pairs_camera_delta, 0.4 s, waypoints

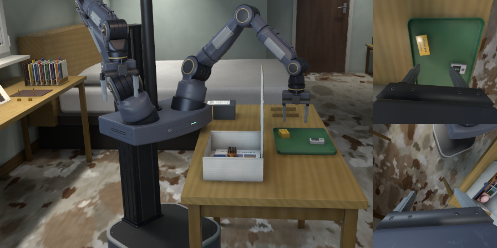R -226 -99 1527, 4 96 29, 90 -16 41, 100. L 457 -20 1858, 3 95 30, 98 4 -21, 75. Base. Camera 643, -4 -95 -30

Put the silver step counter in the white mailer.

R: position x=+0 y=+0 z=+0 | L: position x=+84 y=+11 z=-46 rotation rx=+0.0 ry=+0.6 rz=+0.1 | base forward=+0 left=+0 turn_left=+0.0
